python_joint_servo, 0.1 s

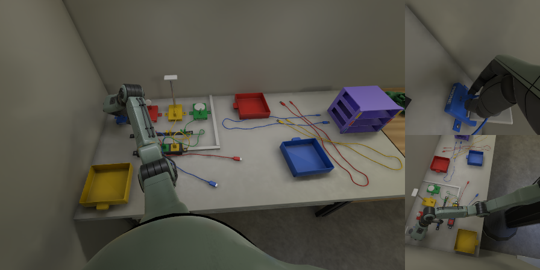R joints -6 43 64 27 -68 -72, 849 164 55, 44 -10 -89, 37 93 7, 0, tips 18 44 149, 22 71 150, 8 54 76, -13 51 67. Torso joints 547. Base. Head -17 51. Camera 102 -22 721, 60 -18 -78, -29 -96 0
arm.servo_j([-0.103, 0.759, 1.119, 0.468, -1.179, -1.254])
arm.gripper.move(0.000)
arm.move_thumb(0.018, 0.044, 0.149)
arm.move_index(0.022, 0.071, 0.150)
arm.move_middle(0.008, 0.054, 0.076)
arm.move_ring(-0.013, 0.051, 0.067)
torso.move(0.547)
base.move(0.000, 0.000, 0.000)
head.move(-0.298, 0.899)

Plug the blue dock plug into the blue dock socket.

arm.servo_j([-0.099, 0.761, 1.102, 0.488, -1.178, -1.285])
arm.move_thumb(0.021, 0.060, 0.144)
arm.move_index(0.024, 0.054, 0.144)
arm.move_middle(0.008, 0.053, 0.076)
head.move(-0.295, 0.898)
